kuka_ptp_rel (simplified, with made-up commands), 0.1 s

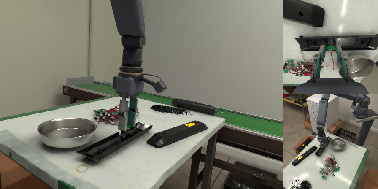R joints 14 65 39 97 -59 41 -77, 534 110 53, -1 1 -100, -71 -71 0, 31. Camera 407 -451 261, 27 94 -21, 96 -26 8

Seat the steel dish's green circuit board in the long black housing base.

PTP_REL {A1 -0.53, A2 0.91, A3 -0.58, A4 -0.71, A5 -0.20, A6 -0.37, A7 0.40}
GRIP(0.7)
